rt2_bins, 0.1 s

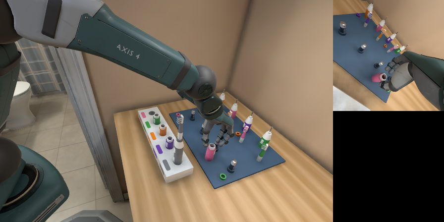R 443 -421 91, -17 2 -99, 76 -64 -14, 35, tips 15 22 125, 22 72 125, 4 72 125. Base. Camera 53 -459 485, 70 38 -61, 49 -87 2

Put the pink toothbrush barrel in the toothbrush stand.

0 128 128 122 128 128 128 180 128 133 128 127 125 128 128 124 128 128 128 128
